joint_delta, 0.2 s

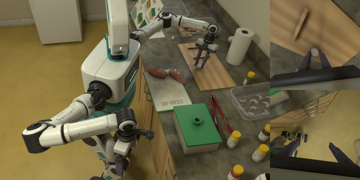R joints 33 111 -9 126 -60 99 -149, 269 -395 159, 0 0 -100, 0 -100 0, 128. L joints 103 71 -103 73 -71 95 -107, 447 472 36, -9 -24 -97, 94 -34 0, 34. Torso joints 343. Base. Camera 451 -846 1048, -23 66 -71, 94 34 2

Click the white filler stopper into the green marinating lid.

R504500494501498499499500 L537496480497508518504467 T501 B500500500
